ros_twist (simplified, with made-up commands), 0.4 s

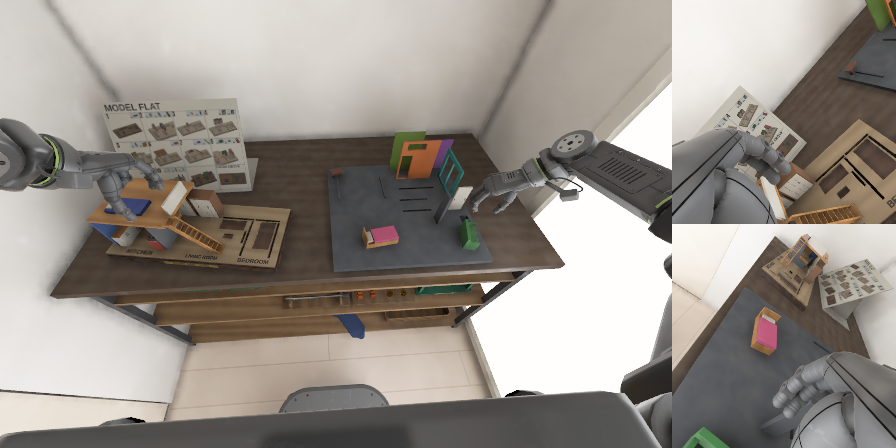R 530 -417 158, 0 0 -100, 27 96 0, 38, tips 12 14 105, 20 64 105, 6 64 105, -8 34 55, -18 33 50. L 440 311 329, 0 0 -100, -99 17 0, 60, tips 13 -3 105, 20 -75 105, 5 -75 105, -8 -33 56, -18 -33 50. Base. Camera 126 -4 639, 61 -3 -79, -6 -100 0

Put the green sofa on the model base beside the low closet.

right_twist: {linear: {x: 0.003, y: 0.003, z: -0.120}, angular: {x: 0.00, y: 0.00, z: 0.02}}
right_gripper: {position: 0.025}
right_thumb: {thumb_x: 0.001, thumb_y: 0.003, thumb_z: 0.000}
right_index: {index_x: 0.000, index_y: -0.007, index_z: 0.001}
right_middle: {middle_x: 0.000, middle_y: -0.004, middle_z: -0.001}
right_ring: {ring_x: 0.000, ring_y: 0.000, ring_z: 0.002}
right_little: {little_x: 0.000, little_y: 0.000, little_z: 0.000}
left_twist: {linear: {x: 0.002, y: 0.001, z: -0.001}, angular: {x: 0.00, y: 0.00, z: 0.00}}
left_gripper: {position: 0.060}
left_thumb: {thumb_x: 0.000, thumb_y: 0.000, thumb_z: 0.000}
left_index: {index_x: 0.000, index_y: 0.000, index_z: 0.000}
left_middle: {middle_x: 0.000, middle_y: 0.000, middle_z: 0.000}
left_ring: {ring_x: 0.000, ring_y: 0.000, ring_z: 0.000}
left_little: {little_x: 0.000, little_y: 0.000, little_z: 0.000}
cmd_vel: {linear: {x: 0.000, y: 0.000}, angular: {z: 0.000}}
